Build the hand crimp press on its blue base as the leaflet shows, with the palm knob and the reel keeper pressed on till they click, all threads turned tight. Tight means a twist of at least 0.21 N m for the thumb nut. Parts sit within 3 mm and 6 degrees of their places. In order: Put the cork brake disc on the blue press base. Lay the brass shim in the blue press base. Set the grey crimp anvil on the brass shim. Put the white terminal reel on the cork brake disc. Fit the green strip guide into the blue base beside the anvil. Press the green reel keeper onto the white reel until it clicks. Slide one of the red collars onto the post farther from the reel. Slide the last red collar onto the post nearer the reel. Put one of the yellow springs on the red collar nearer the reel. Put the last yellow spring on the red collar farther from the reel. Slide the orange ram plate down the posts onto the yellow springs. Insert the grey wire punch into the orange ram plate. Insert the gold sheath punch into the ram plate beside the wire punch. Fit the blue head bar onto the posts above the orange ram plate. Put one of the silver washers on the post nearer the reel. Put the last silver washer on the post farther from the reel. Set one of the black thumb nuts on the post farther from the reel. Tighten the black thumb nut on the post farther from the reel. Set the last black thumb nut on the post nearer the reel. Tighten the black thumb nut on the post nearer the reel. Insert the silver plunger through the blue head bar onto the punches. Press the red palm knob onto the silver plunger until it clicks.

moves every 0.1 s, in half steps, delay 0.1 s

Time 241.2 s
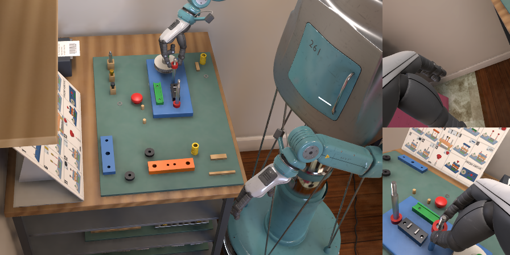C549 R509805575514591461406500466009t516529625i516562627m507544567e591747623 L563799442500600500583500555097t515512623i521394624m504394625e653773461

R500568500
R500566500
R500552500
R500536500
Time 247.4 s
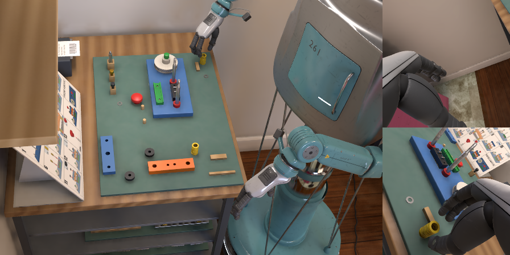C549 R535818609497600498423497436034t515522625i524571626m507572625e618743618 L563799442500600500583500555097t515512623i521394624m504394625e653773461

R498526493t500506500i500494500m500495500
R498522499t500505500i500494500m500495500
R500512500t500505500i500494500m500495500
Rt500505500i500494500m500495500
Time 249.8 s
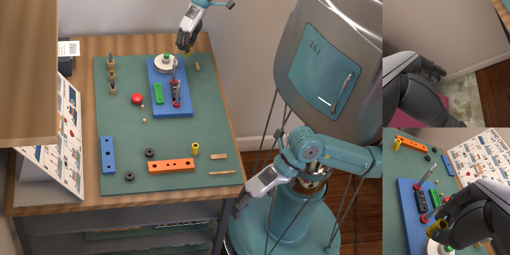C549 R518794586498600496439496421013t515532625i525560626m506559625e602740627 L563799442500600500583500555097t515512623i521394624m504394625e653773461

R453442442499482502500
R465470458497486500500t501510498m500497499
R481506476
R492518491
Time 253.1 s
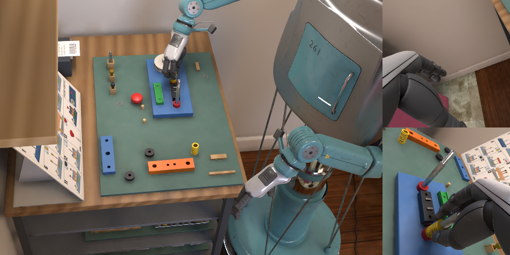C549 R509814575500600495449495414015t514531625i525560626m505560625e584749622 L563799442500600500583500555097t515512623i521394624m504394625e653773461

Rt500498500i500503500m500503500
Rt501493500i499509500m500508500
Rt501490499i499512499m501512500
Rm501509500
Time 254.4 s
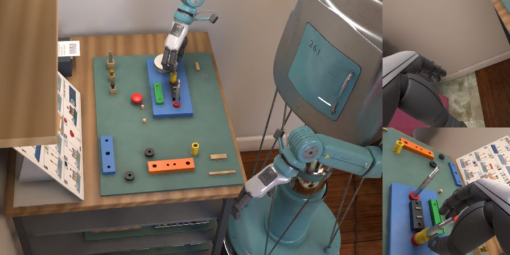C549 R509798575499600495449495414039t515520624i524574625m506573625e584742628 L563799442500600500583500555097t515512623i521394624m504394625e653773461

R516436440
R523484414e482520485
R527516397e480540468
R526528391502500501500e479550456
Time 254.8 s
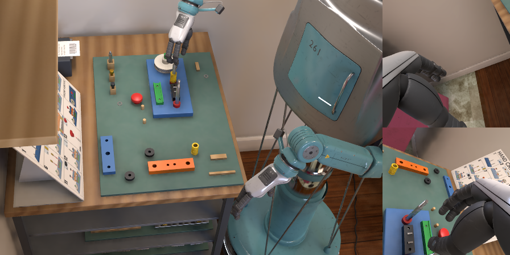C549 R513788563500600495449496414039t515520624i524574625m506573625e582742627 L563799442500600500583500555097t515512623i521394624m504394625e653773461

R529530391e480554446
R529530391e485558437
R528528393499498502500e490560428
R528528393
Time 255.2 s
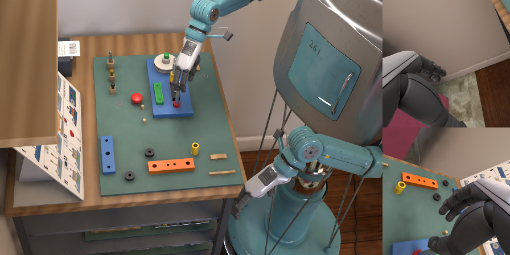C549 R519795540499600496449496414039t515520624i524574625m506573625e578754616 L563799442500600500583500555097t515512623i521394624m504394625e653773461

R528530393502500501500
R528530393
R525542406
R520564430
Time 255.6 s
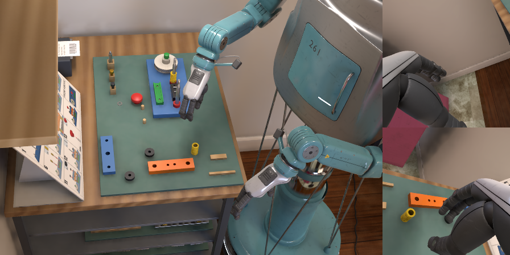C549 R525802515498600497449497414039t515520624i524574625m506573625e577767594 L563799442500600500583500555097t515512623i521394624m504394625e653773461

R512574458
R506568484
R503548497
R500524503
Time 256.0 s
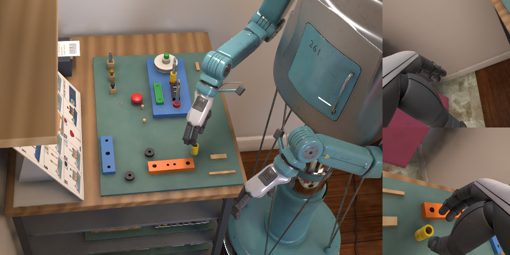C549 R527814507499600497449497414039t515520624i524574625m506573625e580769589 L563799442500600500583500555097t515512623i521394624m504394625e653773461

hold
hold
hold
hold
hold
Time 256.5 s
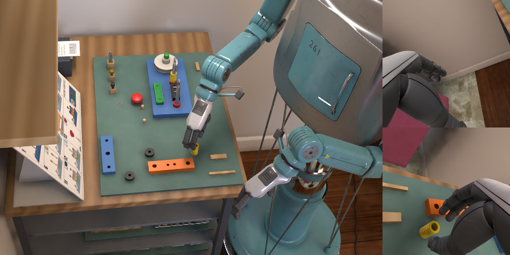C549 R528817508498600497449496414039t515520624i524574625m506573625e580769590 L563799442500600500583500555097t515512623i521394624m504394625e653773461

R500510494t500505500i500496500m500495500
R499520489
R501526490i500496500m500495500
R501524496t500504500i500496500m500495500
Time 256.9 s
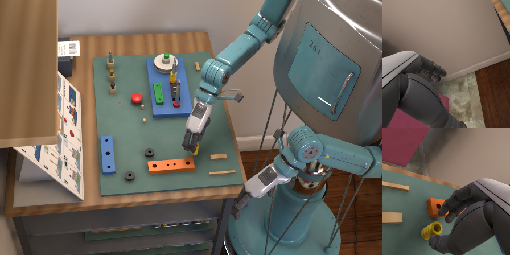C549 R527821506498600497449497414030t515524624i524570625m506569625e580770588 L563799442500600500583500555097t515512623i521394624m504394625e653773461

R500516500i500496500m500495500
Rt500503500i500496500m500495500
Rt500503500i500496500m500495500
Rt500504500i500496500m500495500
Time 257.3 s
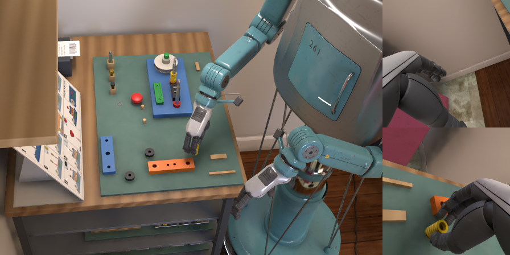C549 R527823506498600497449496414023t516527624i524566625m506564625e580770588 L563799442500600500583500555097t515512623i521394624m504394625e653773461

Ri500496500m500495500
Rt499504500i500496500m500495500
Rt499499500i500496500m500495500
Ri500496500m500500499
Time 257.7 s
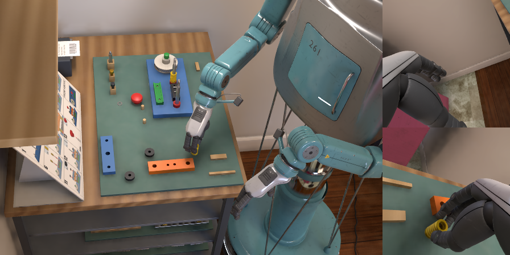C549 R527823506498600497449496414015t515530625i524561625m506558626e580770588 L563799442500600500583500555097t515512623i521394624m504394625e653773461

Ri500496500m500501499
Ri500495500
Rt500503500i499500500m500498500
R500486500t501506499i499499499m500497499
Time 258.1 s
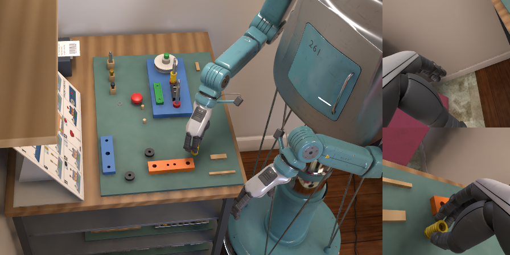C549 R527823506498600497449496414016t515528624i524558626m506559625e580770588 L563799442500600500583500555097t515512623i521394624m504394625e653773461

R499464502i499500499
R494448516502496501500i500498499m500497499
R487442537500486500500t500506499e474482543
R480440561500478500500i500497499
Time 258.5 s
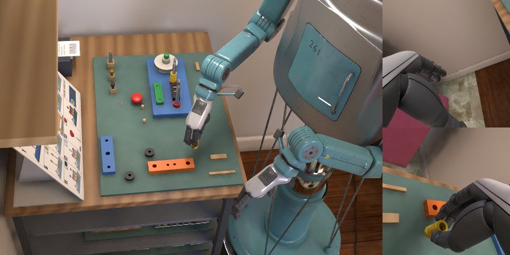C549 R526813510498600497453496412014t515529624i524559625m506558625e578768592 L563799442500600500583500555097t515512623i521394624m504394625e653773461

R474436577500472500500t500507498m500496499
R472436586500470500500t500507498i499496499
R470436588501470498500t500508498m500495498
R469434586501470498500e453420581
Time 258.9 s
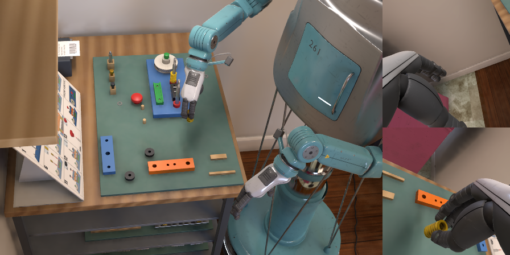C549 R521800527498600497472496404013t515530624i524558625m507558626e566755611 L563799442500600500584500555097t515512623i521394624m504394625e653773461

R469434586498470499500e463418571
R472438583498470499500e472422561
R473442579501472498500e478432547
R478462560501478498500
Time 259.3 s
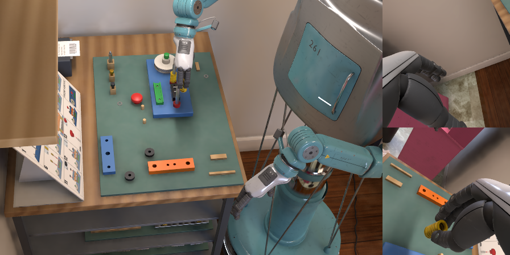C549 R515787544499600496493496400013t515530624i524558625m507558625e560739624 L563799442500600500583500555097t515512623i521394624m504394625e653773461

R487498537500488500500
R493518518500494500500
Rt501506499i499498500m499496499
R499504502
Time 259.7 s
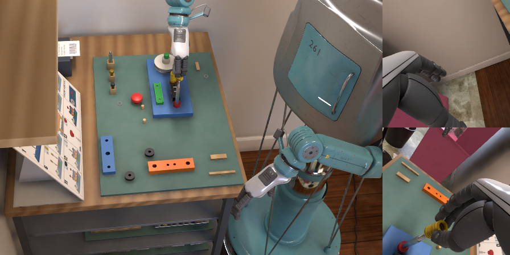C549 R513787549500600496500496400013t515530624i524558625m507558625e560737625 L563799442500600500583500555097t515512623i521394624m504394625e653773461

hold
Ri500497499
hold
R502502501
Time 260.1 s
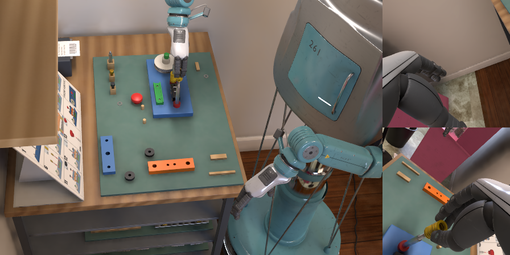C549 R513787549500600496500496400013t516530625i524558626m506557626e560738625 L563799442500600500583500555097t515512623i521394624m504394625e653773461

R502506501
R500510500
R500512500
R500522500
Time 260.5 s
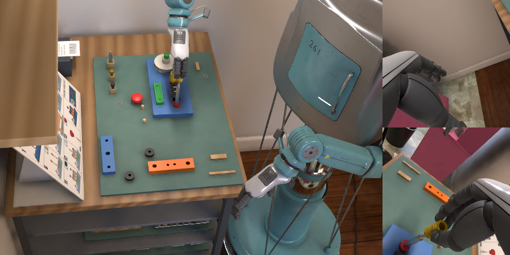C549 R513789549500600496500496400013t516530625i524558626m506557626e560738625 L563799442500600500583500555097t515512623i521394624m504394625e653773461

R500530500t499506498i499498499m500497498
R500532500
R500528500
R500524500
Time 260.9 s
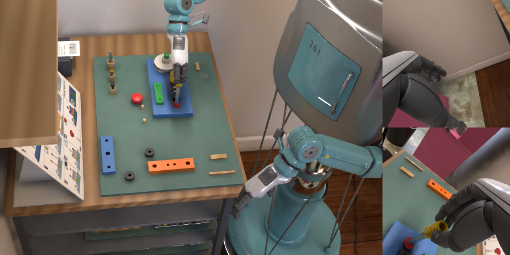C549 R513795549500600496500496400013t515530624i524558625m506557625e561740624 L563799442500600500583500555097t515512623i521394624m504394625e653773461

R500526500
R500538500
R500552500
R500560500
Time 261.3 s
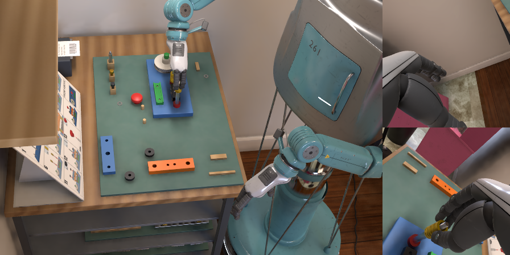C549 R513802549500600496500496400013t515530624i524558625m506557625e562743622 L563799442500600500583500555097t515512623i521394624m504394625e653773461

R500560500
R500548500
R500532500
R500516500
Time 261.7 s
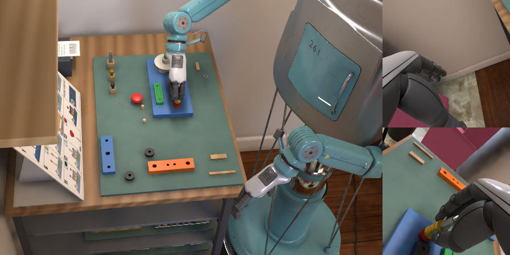C549 R513813549500600496500496400013t515530624i524558625m506557625e563748618 L563799442500600500583500555097t515512623i521394624m504394625e653773461

hold
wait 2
Rt500503500i500499500m500498500
Rt500499500i500499500m500499500
Ri500501500m500501500
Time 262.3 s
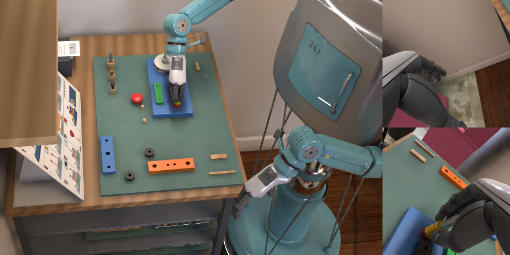C549 R513814549500600496500496400014t515529624i524558626m506558626e563748618 L563799442500600500583500555097t515512623i521394624m504394625e653773461

Rt500498500i500502500m500502500
Rt500498500i500503500m500503500
Rt500497500i500504500m500503500
Rt500492500i500511500m500511500
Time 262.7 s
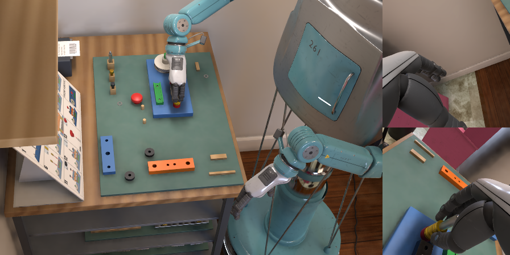C549 R513814549500600496500496400018t515527624i524561626m506560626e563748618 L563799442500600500583500555097t515512623i521394624m504394625e653773461

Rt500488500i500515500m500516500
Rt501484500i500518500m500519500
Rt501490500
Rt500495500
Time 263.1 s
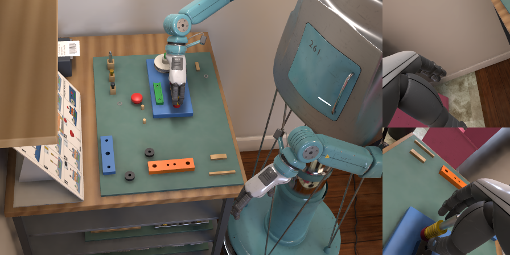C549 R513814549500600496500496400043t515516625i524575626m506575626e563748618 L563799442500600500583500555097t515512623i521394624m504394625e653773461

hold
hold
hold
R500486500
R500462500
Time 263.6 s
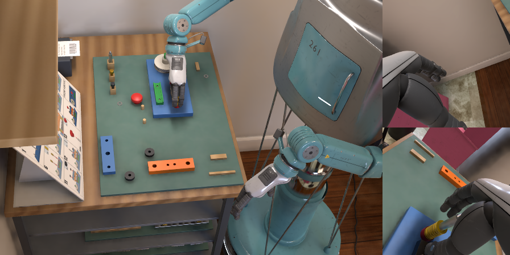C549 R513814549500600496500496400055t515511625i524581625m506581626e563748618 L563799442500600500583500555097t515512623i521394624m504394625e653773461

R500436500
R500412500
R499402492
R499406476
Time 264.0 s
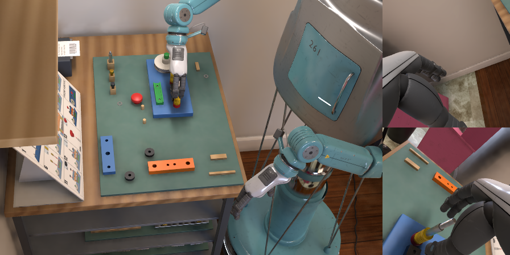C549 R513802549499600496500496400055t515511625i524581625m506581626e562743622 L563799442500600500583500555097t515512623i521394624m504394625e653773461

R497442451500496500500
R492494423500494500500
R492532404498492499500e460554427
R493544400498492499500e467562415
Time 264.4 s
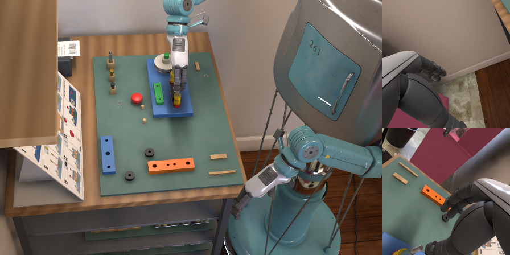C549 R512790540499600497502497400055t515511625i524581625m506581626e554741620 L563799442500600500583500555097t515512623i521394624m504394625e653773461

R495548401500492500500e474558410
R493550403500492500500
R493550403499490502500
R493548403499492502500
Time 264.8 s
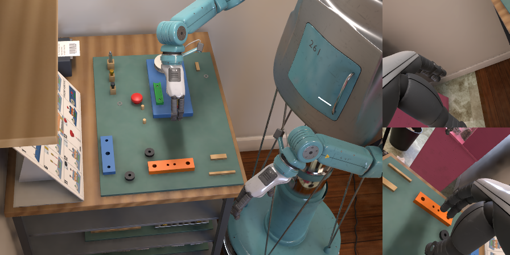C549 R511800519501600497508497400055t515511625i524581625m506581626e548753601 L563799442500600500583500555097t515512623i521394624m504394625e653773461

R493546405499492502500
R492546410500492500500
R494546427500494500500
R497546451
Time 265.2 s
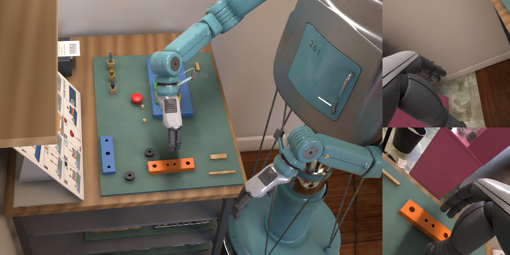C549 R509810499501600497514497401055t515511625i524581625m506581626e544759581 L563799442500600500583500555097t515512623i521394624m504394625e653773461

R499546476
R501546493500500503500
R500536500
R499518502
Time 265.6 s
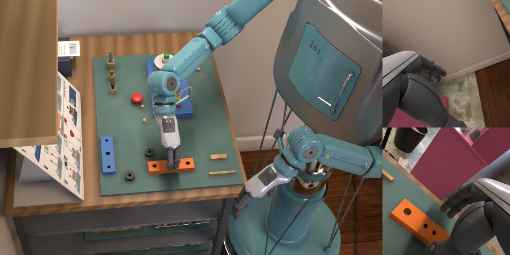C549 R509820492501600497516497401055t515511625i524581625m506581626e545760572 L563799442500600500583500555097t515512623i521394624m504394625e653773461

hold
hold
R504510495t500505500i500497500m500497500
R506522492498498499500t500507500i500495500m500495500
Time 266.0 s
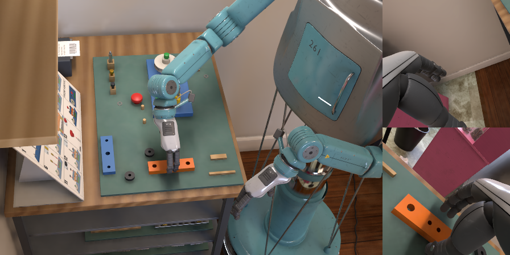C549 R509822492500600497516497401055t515511625i524581625m506581626e545761571 L563799442500600500583500555097t515512623i521394624m504394625e653773461

R506528492m500495500
R503524497500500500500t500505500i500495500m500494500
R503514500t500504500i500495500m500494500
R500506500t500504500i500495500m500494500
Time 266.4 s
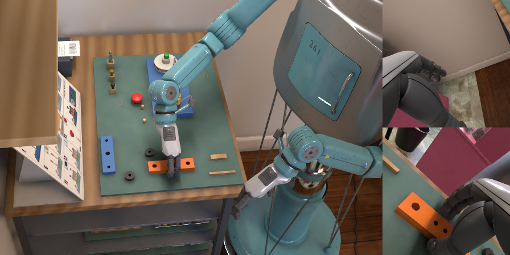C549 R510827491501600496516496401044t515518625i524576626m506576626e546761569 L563799442500600500583500555097t515512623i521394624m504394625e653773461

Rt500504500i500495500m500494500
Rt500505500i500495500m500494500
Rt500505500i500495500m500494500
Rt500503500i500494500m500500499
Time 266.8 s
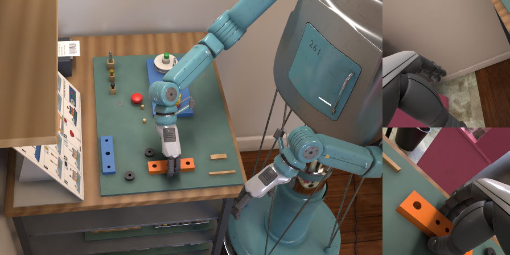C549 R510828491501600497516497401035t515520625i524570626m506570626e546761568 L563799442500600500583500555097t515512623i521394624m504394625e653773461

Rt500506498i500498499m500496498
Rt501516496i499494498m500493497
Rt502524493i498490497m500488496
Rt502525493i498489497m499487496
R500496500
R499476502i499489497
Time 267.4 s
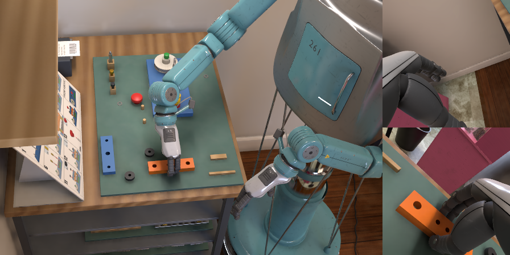C549 R510828491501600497516497401031t515523624i523568625m506568625e546761568 L563799442500600500583500555097t515512623i521394624m504394625e653773461

R499454507500502500500
R501444527500518500500
R500442552500536500500
R501442577500550500500
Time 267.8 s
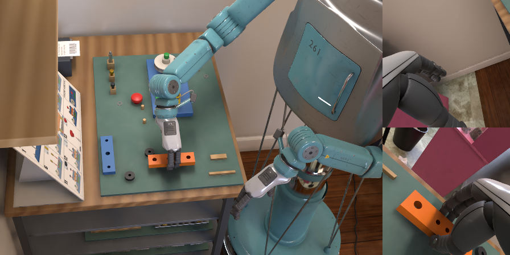C549 R510821493500600497511497401031t515523624i524568625m506568626e546761574 L563799442500600500583500555097t515512623i521394624m504394625e653773461

R502442588500556500500e554502598
R502442593498560499500
R502442593498562499500
R502442593500562500500
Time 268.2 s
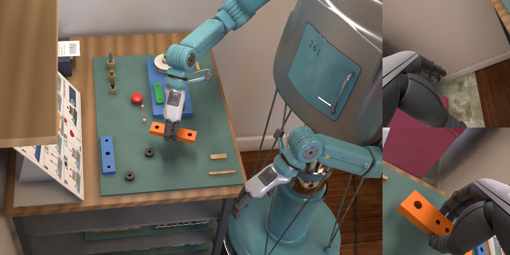C549 R510808511499600497472496404030t515523624i524568625m506568626e556761594 L563799442500600500584500555097t515512623i521394624m504394625e653773461

R504444595500562500500e571494552
R501444595501562498500e574498539
R501444595501562498500
R502444593501562498500
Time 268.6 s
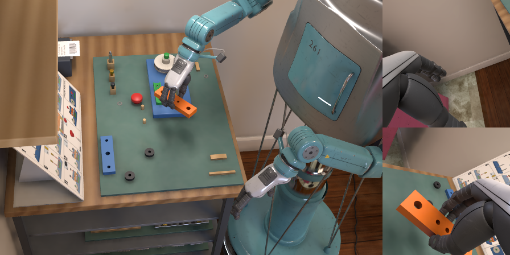C549 R510796531498600497433496426030t515523624i524568625m506568626e571760607 L563799442500600500584500555097t515512623i521394624m504394625e653773461

R502444593503562500500
R502444596503562500500
R502454591501560498500
R502494572501546498500
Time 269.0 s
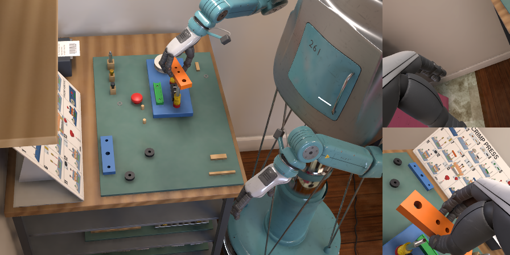C549 R511784551496600498408496462030t515523624i524568625m506568626e583759610 L563799442500600500583500555097t515512623i521394624m504394625e653773461

R501536548501530498500
R501556524501516498500
R500552506
R501532498
